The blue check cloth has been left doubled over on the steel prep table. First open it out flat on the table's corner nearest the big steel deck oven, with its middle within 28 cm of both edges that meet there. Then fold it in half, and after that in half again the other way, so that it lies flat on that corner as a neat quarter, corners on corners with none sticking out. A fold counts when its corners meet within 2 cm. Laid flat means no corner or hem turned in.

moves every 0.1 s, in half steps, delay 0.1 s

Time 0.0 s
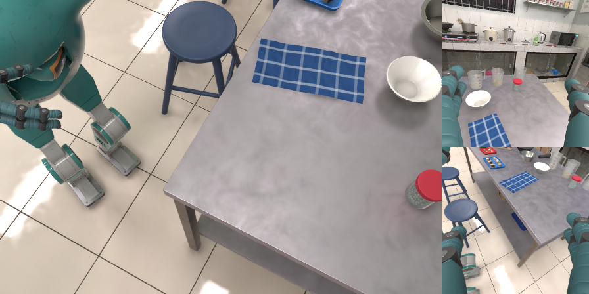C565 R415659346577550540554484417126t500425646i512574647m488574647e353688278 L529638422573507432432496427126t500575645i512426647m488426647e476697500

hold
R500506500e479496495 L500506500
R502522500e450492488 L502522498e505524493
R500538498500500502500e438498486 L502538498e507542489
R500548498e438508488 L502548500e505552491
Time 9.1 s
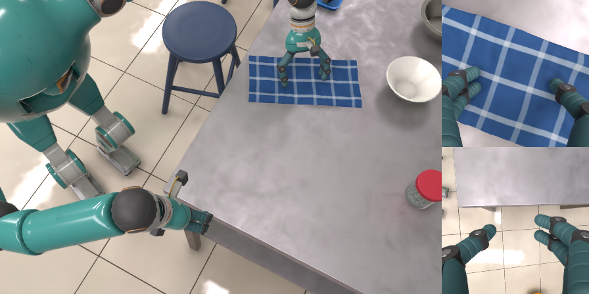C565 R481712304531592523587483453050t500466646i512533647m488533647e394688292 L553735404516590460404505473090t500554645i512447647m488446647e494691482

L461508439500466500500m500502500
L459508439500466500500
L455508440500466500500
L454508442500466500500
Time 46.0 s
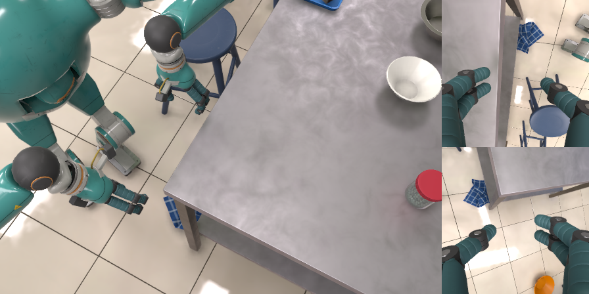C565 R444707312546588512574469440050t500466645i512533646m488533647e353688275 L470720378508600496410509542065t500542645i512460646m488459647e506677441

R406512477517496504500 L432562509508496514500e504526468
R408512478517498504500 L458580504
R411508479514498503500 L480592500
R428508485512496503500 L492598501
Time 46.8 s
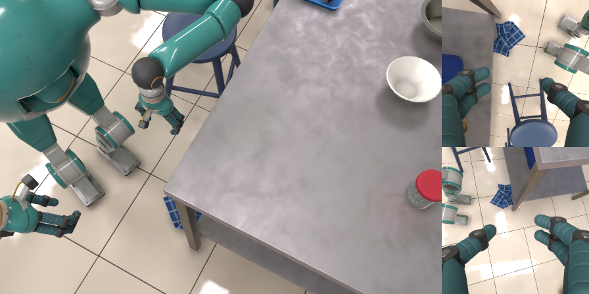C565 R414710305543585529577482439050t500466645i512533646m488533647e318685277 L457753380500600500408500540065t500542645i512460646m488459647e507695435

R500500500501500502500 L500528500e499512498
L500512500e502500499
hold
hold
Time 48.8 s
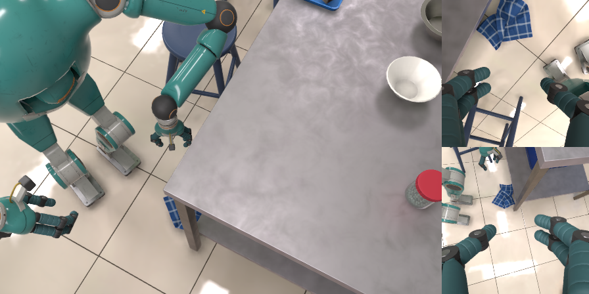C565 R413710305543585530577483439050t500466645i512533646m488533647e318686277 L457814394500600501401500484065t500542645i512460646m488459647e497728451

L488562492499438498500
L489556489500440500500
L490550487500440500500
L489548485499438498500
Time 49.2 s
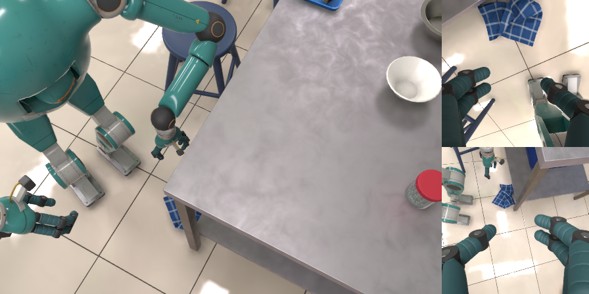C565 R413710305543585530577483439050t500466645i512533646m488533647e318684278 L455828392500600500419500441065t500542645i512460646m488459647e489740451

L489548483499438498500
L488546481498438501500
L488546481498440501500
L488546481499440498500
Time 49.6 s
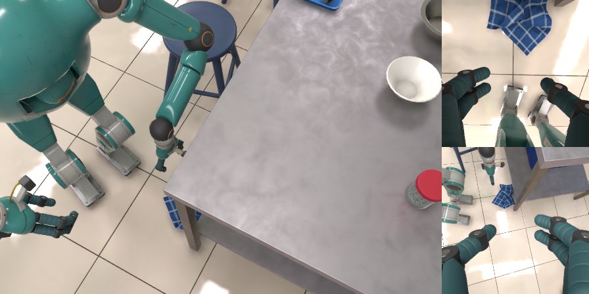C565 R413710305543585530577483439050t500466645i512533646m488533647e318684278 L452838388500600500455500411065t500542645i512460646m488459647e480750451

L487546479499440498500e458538487
L487546479500440500500
L490542481500442500500
L492534486499454498500
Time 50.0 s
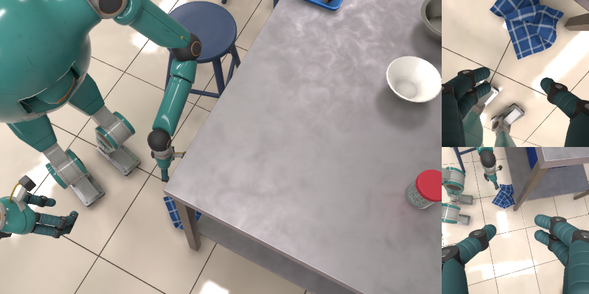C565 R413710305543585530577483439050t500466645i512533646m488533647e318685278 L449849384500600500500500400065t500542645i512460646m488459647e470759448

L492526490499466498500
L495516493498478501500
L498508496500488500500
L499504498
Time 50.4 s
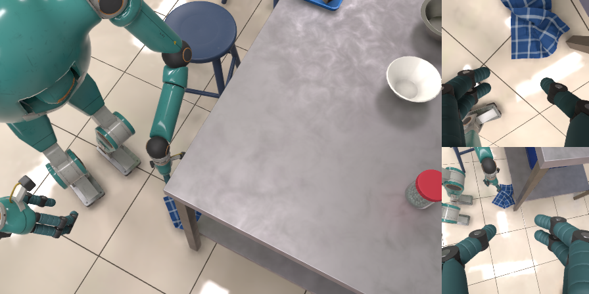C565 R413710305543585530577483439050t500466645i512533646m488533647e318685278 L448855381500600500528500404065t500542645i512460646m488459647e463763447

hold
hold
hold
R500504500 L500502500
R499512498e503520497 L499510503e499510503
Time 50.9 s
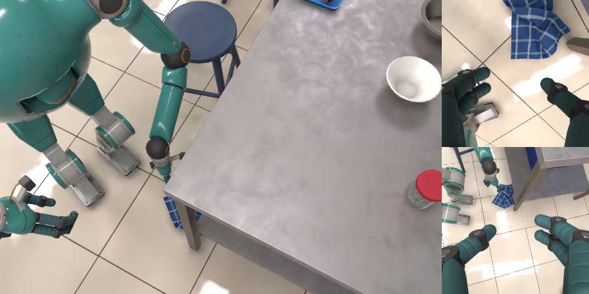C565 R413710305543585530577483439050t500466645i512533646m488533647e318685278 L448855381500600500530500404065t500542645i512460646m488459647e463764446

R499524498e507538495 L497522503e499524503
R502536499e506550493 L496534502e501536502
R502544499e506554493 L500544500e500542500
R500552500e504556494 L500554500e499546498
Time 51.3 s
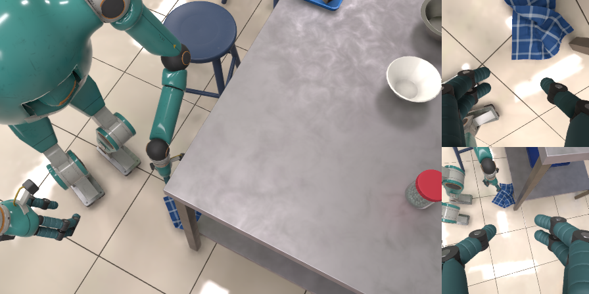C565 R413715305543585530577483439050t500466645i512533646m488533647e319692277 L447860382500600500529500404065t500542645i512460646m488459647e463768447

R500550500e502554495 L500552500501500502500e499546498
R500548500e504550494 L500546500e502546499
R500544500503500501500e504548494 L500542500e503544501
R500538500e506546493 L500538500e503544503
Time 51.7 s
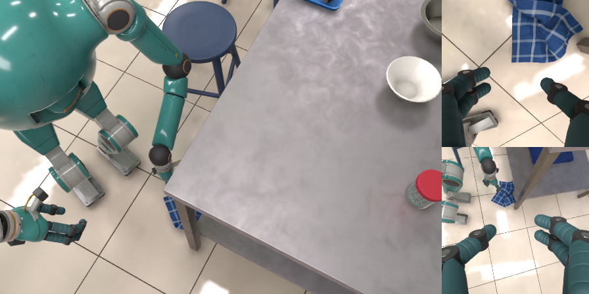C565 R413728305542585530577483439050t500466645i512533646m488533647e319706275 L447872382499600501529501404065t500542645i512460646m488459647e463781446

R502538499500500500500e506546493 L500538500e505544502
R502542499e504546494 L500542500e505546502
R500544500e503546492 L500544500e504546500
R500542500e503546492 L502542499e504546500
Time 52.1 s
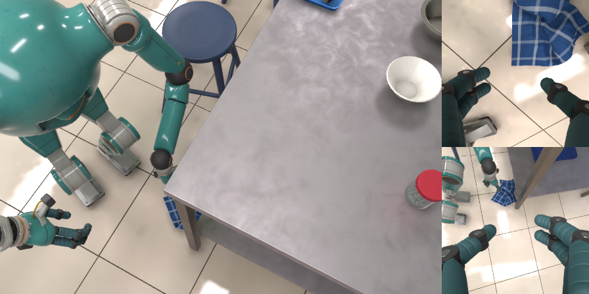C565 R413736305542585530577483439050t500466645i512533646m488533647e320714274 L447880382499600501529501404065t500542645i512460646m488459647e463788446

R499540498e503544492 L501540497e505546502
R499538498e503544492 L499538498e505548502
R500540500e505546491 L500540500e506548504
R501540502e503544492 L502540499e503548503
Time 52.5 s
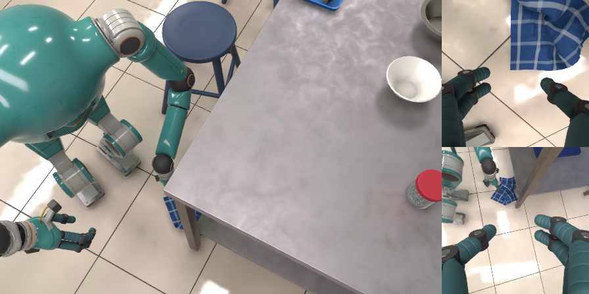C565 R413746304542585530577483439050t500466645i512533646m488533647e321726272 L447890382499600501529501404065t500542645i512460646m488459647e465801447

R498538501e503544492 L502540499e503546503
R498536501e501542493 L502538499499500498500e503546503
R498532501e503538492 L502532499e506544504
R499522503e506534493 L501522497e507540506
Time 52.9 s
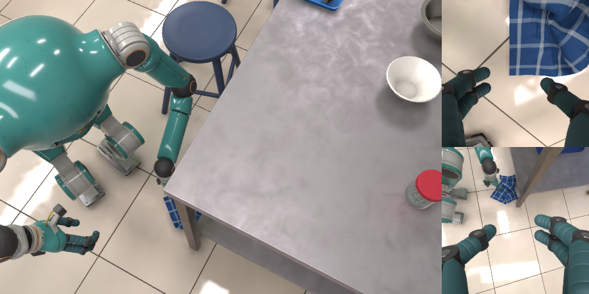C565 R413754305542585530577483439050t500466645i512533646m488533647e321733271 L447898381500600501529501404065t500542645i512460646m488459647e465809447

R501510502499500498500e505522496 L501512497e502524506
R500502500
hold
hold
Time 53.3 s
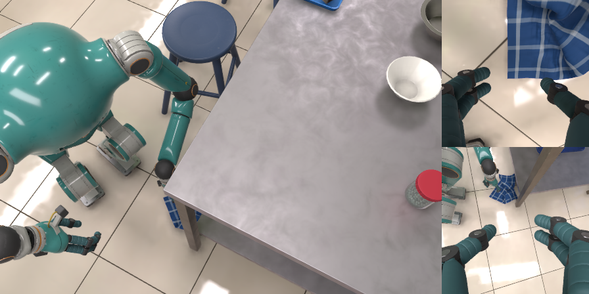C565 R413756305543585530577482439050t500466645i512533646m488533647e322738270 L448901381500600500529500404065t500542645i512460646m488459647e466815448

hold
hold
E385500
hold
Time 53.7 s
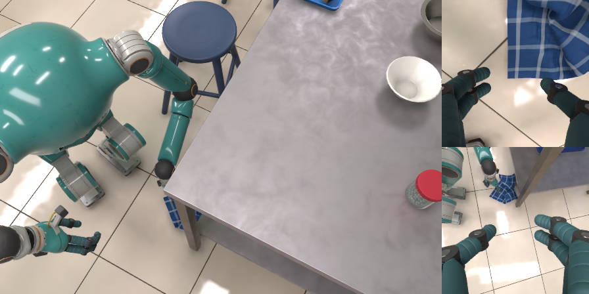C565 R413756305543585530577483439050t500466645i512533646m488533647e322738270 L448901381500600500529500404065t500542645i512460646m488459647e466815448

hold
hold
hold
hold
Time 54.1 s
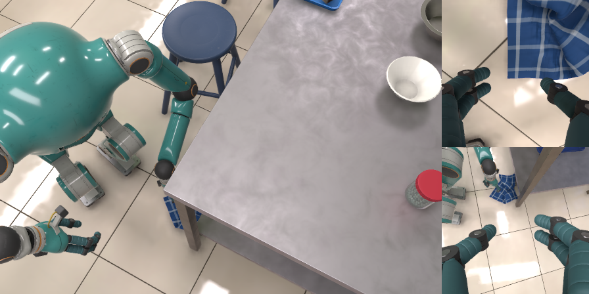C565 R413756305543585530577483439050t500466645i512533646m488533647e322738270 L448901381500600500529500404065t500542645i512460646m488459647e466815448

L500514500t500495500i500505500m500505500
L499530499500498500500
L496542496t500495500i500505500m500505500
L494548497499496499500t500495500i500505500m500505500
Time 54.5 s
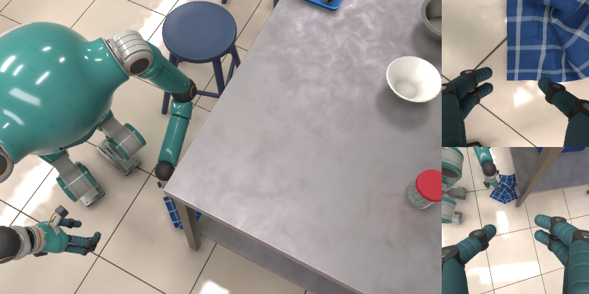C565 R413756305543585530577483439050t500466645i512533646m488533647e322738270 L447905381500600501530501405058t500538645i512463646m488463647e465815447

L494552497i500503500m500503500
L494550497500498500500
L497538497500498500500t500497500i500503500m500503500
L497526497t500499500i500501500m500501500
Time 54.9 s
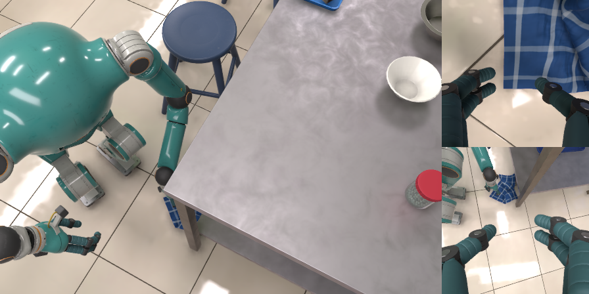C565 R413756305543585530577483439050t500466645i512533646m488533647e322738270 L446916380500600500532500405051t500534645i512466646m488466647e461818442

L499512499
Lt500501500
hold
hold
L501504501
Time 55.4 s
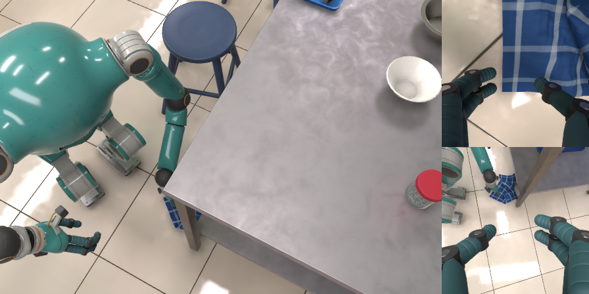C565 R413756305543585530577483439050t500466645i512533646m488533647e322738270 L446918380500600500533500405049t500534645i512467647m488467647e459819440

L500508500
L500510500
L500512500
L500512500
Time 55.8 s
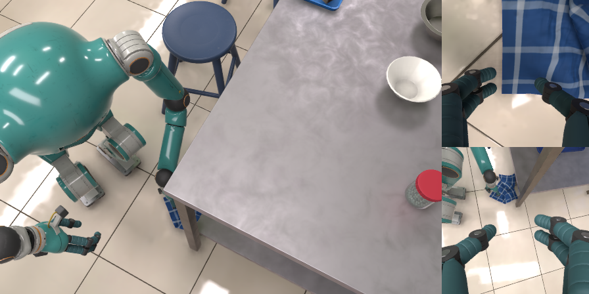C565 R413756305543585530577483439050t500466645i512533646m488533647e322738270 L446920380500600500533500405049t500534645i512467647m488467647e459819440

L500510500
L500512500
L500512500e504500490
L499510499e510498487
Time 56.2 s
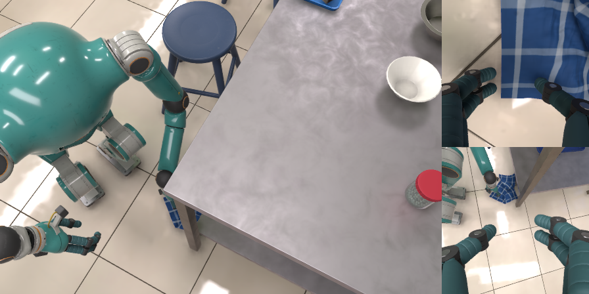C565 R413756305543585530577483439050t500466645i512533646m488533647e322738270 L446923380500600500533500405049t500534645i512467647m488467647e458819438

L501512501e510498487
L501512499e505498489
L500512500
L500500500
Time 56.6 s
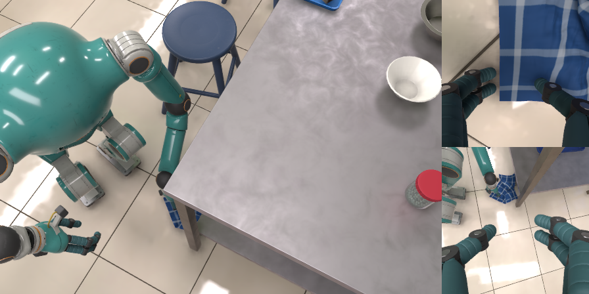C565 R413756305543585530577482439050t500466645i512533646m488533647e322738270 L446925379500600500532500405049t500534645i512467646m488466646e460819436

hold
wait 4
L500504503t500495500i500505500m500505500
L500506503
Lt500495500i500505500m500505500
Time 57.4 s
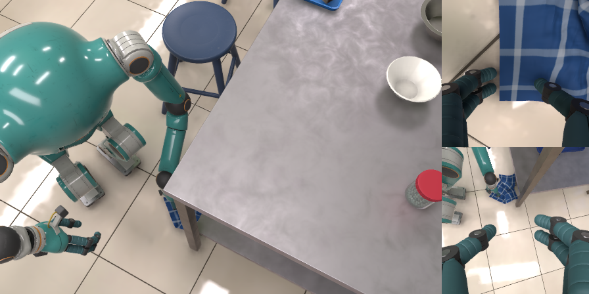C565 R413756305543585530577483439050t500466645i512533646m488533647e322738270 L446924380500600500532500405047t500533645i512469646m488467647e460819436

Lt500495500i500505500m500505500
Lt500495500i500505500
Lt500495500i500505500m500501500
L500508503t500495500i500505500
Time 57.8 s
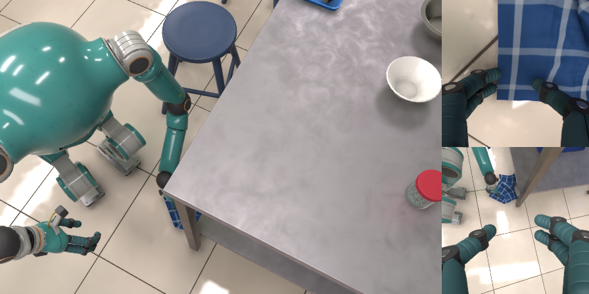C565 R413756305543585530577483439050t500466645i512533646m488533647e322738270 L446924380500600500532500405041t500529646i512475646m488467647e460819436

Lt500494500i500505500m500501500
Lt500499500i500505500m500501500
Li500505500m500501500
Li500505500
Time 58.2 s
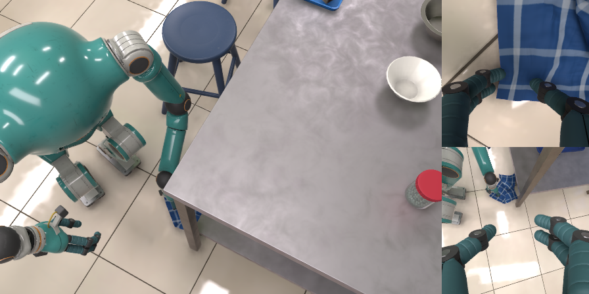C565 R413756305543585530577483439050t500466645i512533646m488533647e322738270 L446924379500600499532499405037t500528646i512481647m488466647e460819436

Li500505500
Li500505500
Li500505500
Li500505500
Li500505500
Li500506500
